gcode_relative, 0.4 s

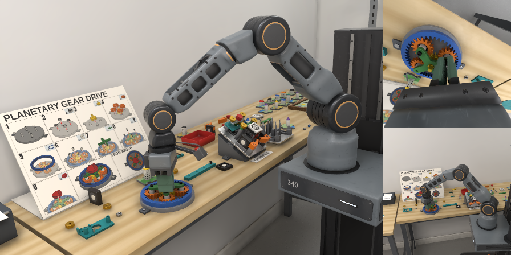R 532 -190 59, 0 0 -100, 72 70 0, 6. Base. Camera 1013 543 482, -59 -75 -29, -77 64 -7

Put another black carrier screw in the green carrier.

G91 G1 X-0.2 Y0.0 Z-0.1 A-0.4 B0.0 C-45.7 S16.3
